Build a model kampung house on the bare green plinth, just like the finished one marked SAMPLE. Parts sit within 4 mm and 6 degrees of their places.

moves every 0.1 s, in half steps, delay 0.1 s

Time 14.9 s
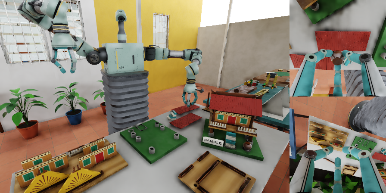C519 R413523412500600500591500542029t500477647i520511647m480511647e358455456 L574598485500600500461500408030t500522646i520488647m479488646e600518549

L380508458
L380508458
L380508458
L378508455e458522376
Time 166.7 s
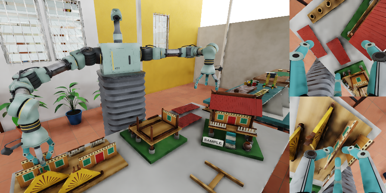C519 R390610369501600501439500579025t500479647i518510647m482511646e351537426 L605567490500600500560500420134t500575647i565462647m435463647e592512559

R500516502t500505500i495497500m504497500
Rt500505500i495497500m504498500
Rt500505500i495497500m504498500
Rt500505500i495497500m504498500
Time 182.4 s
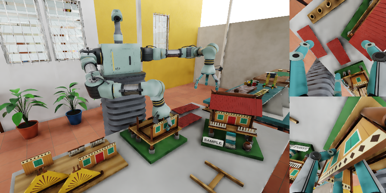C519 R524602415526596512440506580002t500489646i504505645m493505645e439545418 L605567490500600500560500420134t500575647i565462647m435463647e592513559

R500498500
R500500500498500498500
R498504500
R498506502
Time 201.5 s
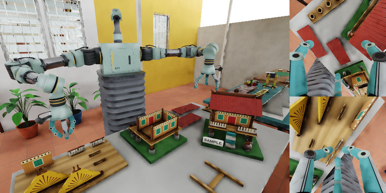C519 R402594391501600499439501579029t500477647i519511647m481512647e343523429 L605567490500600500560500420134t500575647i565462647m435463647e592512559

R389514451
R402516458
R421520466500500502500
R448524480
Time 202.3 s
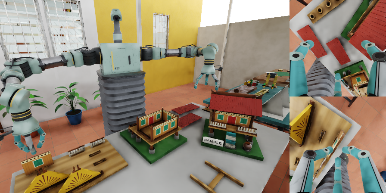C519 R375603378500600500439500579029t500477647i519511647m481512647e338523435 L605567490500600500560500420134t500575647i565462647m435463647e592512559

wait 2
R500498502
hold
R502498502
R504498502
hold
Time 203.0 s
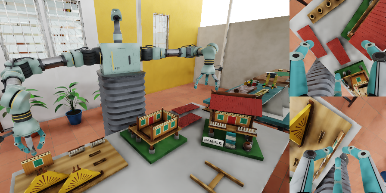C519 R375604378500600500439500579029t500477647i519511647m481512647e338523435 L605567490500600500560500420134t500575647i565462647m435463647e592512559

hold
hold
R502508502
R502518502
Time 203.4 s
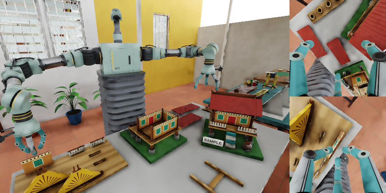C519 R375604379500600500439500579029t500477647i519511647m481512647e338523434 L605567490500600500560500420134t500575647i565462647m435463647e592512559

R502534502
R502540502500500498500t500504500i496498500m503498500
R500540502t500505500m504497500
R500530502t500505500i496497500m504497500
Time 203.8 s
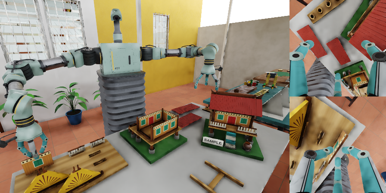C519 R376610379500600500439500579025t500479647i517510647m482511647e339526434 L605567490500600500560500420134t500575647i565462647m435463647e592512559

R500516502t500505500i495497500m504497500
Rt500505500m505497500
Rt500505500i495497500
Rt500505500i495497500m505497500
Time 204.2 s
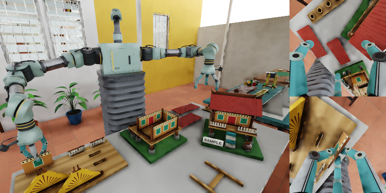C519 R376613379501600500439500579013t500486647i512507647m487507647e340527433 L605567490500600500560500420134t500575647i565462647m435463647e592512559

Rt500500499i495497500m505497500
Rt500499499i500500499m505497499
Rm506496499
Rt500503499i496497498m503498498
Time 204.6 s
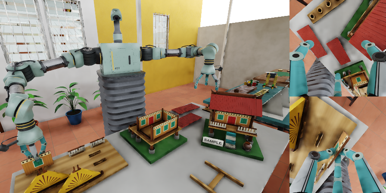C519 R376613379501600500439500579008t500485647i509506647m492505647e340527433 L605567490500600500560500420134t500575647i565462647m435463647e592512559

Rt500509496i489493495m507495495
R500494502t500513494i484490491m512492491
R500482502t500514493i485490490m514491490
R500466502i485491490m515491490
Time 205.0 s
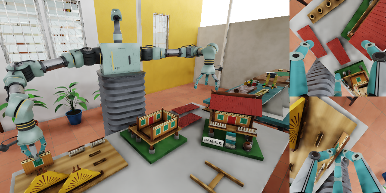C519 R376613379501600500439500579002t500487646i506504645m494504646e340527433 L605567490500600500560500420134t500575647i565462647m435463647e592512559

R509452505500496500500i486491490
R523444507500490500500t500512494
R550448516500480500500
R576456521500472500500
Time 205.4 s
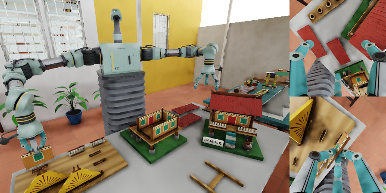C519 R379605379501600500436500577002t500487646i505504645m494504646e339525434 L605567490501600500560500420134t500575647i565462647m435463647e592512559

R597462528500464500500
R607462531500460500500
R611460531500458500500
R611460533500458500500e554492454
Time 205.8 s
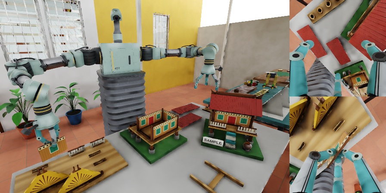C519 R397598384500600500420500560002t500487646i505504645m494504646e343524430 L605567490500600500560500420134t500575647i565462647m435463647e592512559

R611460531500458500500
R611460531500458500500
R611460531500458500500
R609460533500458500500
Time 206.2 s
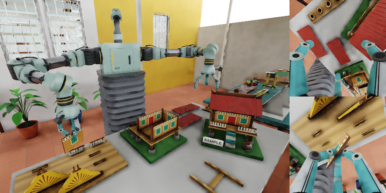C519 R417591390500600500407500537002t500487646i505504645m494504646e353522421 L605567490500600500560500420134t500575647i565462647m435463647e592512559

R609460531500458498500
R611460531500458498500
R611460531502458498500
R611458533500458500500
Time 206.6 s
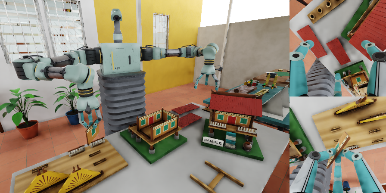C519 R438584395500600500401500510002t500487646i505504645m494504646e367520413 L605567490500600500560500420134t500575647i565462647m435463647e592512559

R609460531500458500500
R609460533500458500500
R609460531500458498500
R609460531500458498500
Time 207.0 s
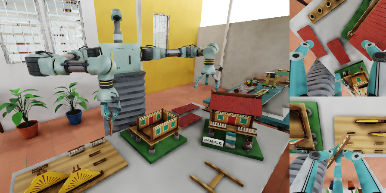C519 R459577401500600500401500483002t500487646i505504645m494504646e386516407 L605567490500600500560500420134t500575647i565462647m435463647e592512559

R609460531500460498500
R607460531500460500500
R603460530500460500500
R597464530498462498500
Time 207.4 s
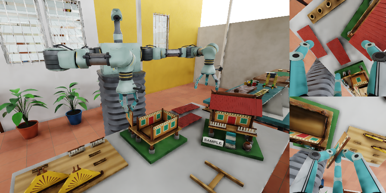C519 R480570406500600501409500458002t500487646i505504645m494504646e407510405 L605567490500600500560500420134t500575647i565462647m435463647e592512560

R580474524498468498500
R560488519500476498500
R535506510500486500500
R515518506500492498500
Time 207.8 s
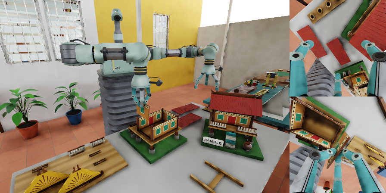C519 R495566410500600501419500441002t500487646i505504645m494504646e423506407 L605567490500600500560500420134t500575647i565462647m435463647e592512560

R502520502
R498512502
hold
R498500502
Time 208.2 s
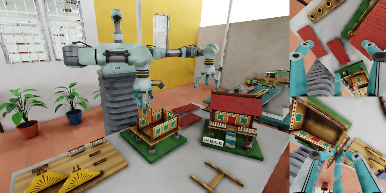C519 R496570411501600501421501439002t500487646i505504645m494504646e425508407 L605567490500600500560500420134t500575647i565462647m435463647e592512559

hold
hold
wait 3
R494496501
hold
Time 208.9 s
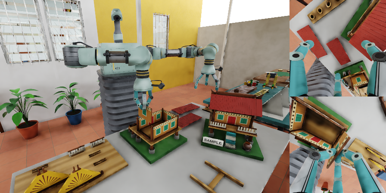C519 R496570411501600501421501439002t500487646i505504645m494504646e425508407 L605567490500600500560500420134t500575647i565462647m435463647e592512560

R494496501
hold
hold
R494504501
R490510503500498496500
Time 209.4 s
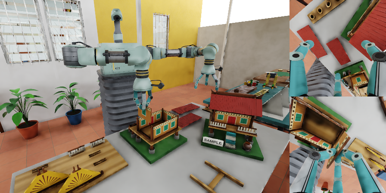C519 R496570411501600501420501439002t500487646i505504645m494504646e424508407 L605567490500600500560500420134t500575647i565462647m435463647e592512560

R490516503
R492516503
R496514502
R496510502
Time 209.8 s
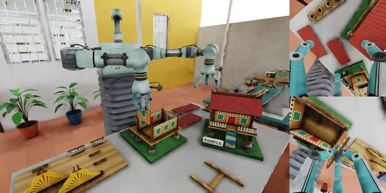C519 R494573411502600501421502439002t500487646i505504645m494504646e423510407 L605567490500600500560500420134t500575647i565462647m435463647e592512560

hold
R498500502
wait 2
R498500500502498498500
R498506500
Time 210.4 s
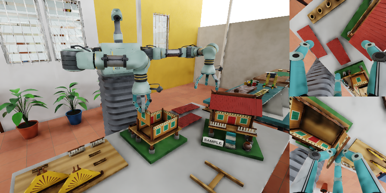C519 R495574411502600501421502439002t500487646i505504645m494504646e422511407 L605567490500600500560500420134t500575647i565462647m435463647e592512560

R498514500
R498522502500500498500
R498534502
R498548502e502544502
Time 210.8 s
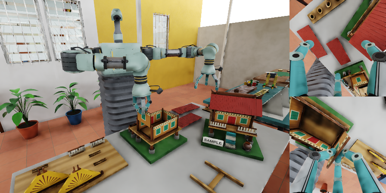C519 R495577411503600502422504438002t500487646i505504645m494504646e422513407 L605567490500600500560500420134t500575647i565462647m435463647e592512560

R498558502
R498560504
R498548502
R498534502
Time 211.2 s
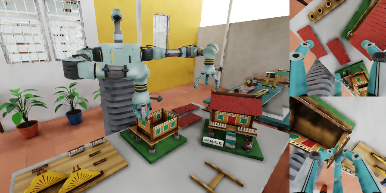C519 R495587411503600502422504438002t500487646i505504645m494504646e422521407 L605567490500600500560500420134t500575647i565462647m435463647e592512560

R496524502
R496520502
R496516502
R498510502
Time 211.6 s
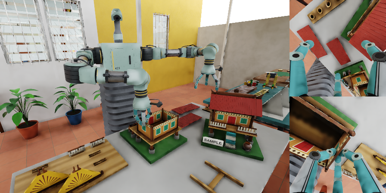C519 R495593411503600502422504438002t500487646i505504645m494504646e423525408 L605567490500600500560500420134t500575647i565462647m435463647e592512560

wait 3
Rt500506497i493495495m507495495
R498496500t500499500i499500500m501500500
Rt500499500i501501500m499501500
R496494502t500498500i502501500m498501500
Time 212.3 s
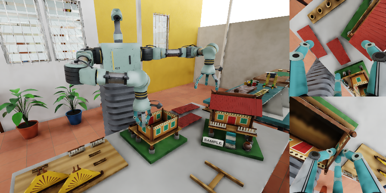C519 R495594411504600502422504438003t500486646i506505646m493504646e423526408 L605567490500600500560500420134t500575647i565462647m435463647e592512559

R496482502t500497500i503501500m497502500
R496464502t500493500i508504500m492504500
R492440501500498500500t500495500i508504500m492504500
R484430502500492500500t500499500i506503501
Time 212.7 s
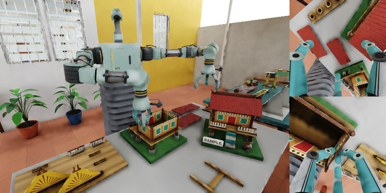C519 R495592411504600502422504438012t500482647i510507646m490507646e422524407 L605567490500600500560500420134t500575647i565462647m435463647e592512559

R470442502498482500500t500498500i507503501m494503501
R455468505498472500500
R443498507498462502500
R437516507500458502500
